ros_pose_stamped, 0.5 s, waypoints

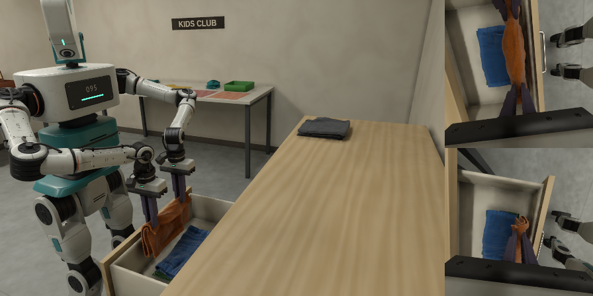R 458 -109 818, 1 0 -100, -100 -5 -1, 11. L 454 68 817, 1 0 -100, -100 -5 -1, 12. Base. Camera 1100 -795 1436, -43 82 -36, 89 45 -3
right_pose: {position: {x: 0.4576, y: -0.1090, z: 0.8179}, orientation: {x: -0.724, y: 0.689, z: -0.004, w: 0.005}}
right_gripper: {position: 0.0113}
left_pose: {position: {x: 0.4543, y: 0.0677, z: 0.8170}, orientation: {x: -0.726, y: 0.688, z: -0.003, w: 0.004}}
left_gripper: {position: 0.0121}
base: {forward: 0.0000, left: 0.0000, turn_left: 0.000}

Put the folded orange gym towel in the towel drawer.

right_pose: {position: {x: 0.4617, y: -0.1095, z: 0.7748}, orientation: {x: -0.724, y: 0.689, z: -0.003, w: 0.006}}
right_gripper: {position: 0.0088}
left_pose: {position: {x: 0.4576, y: 0.0677, z: 0.7742}, orientation: {x: -0.725, y: 0.688, z: -0.004, w: 0.004}}
left_gripper: {position: 0.0086}
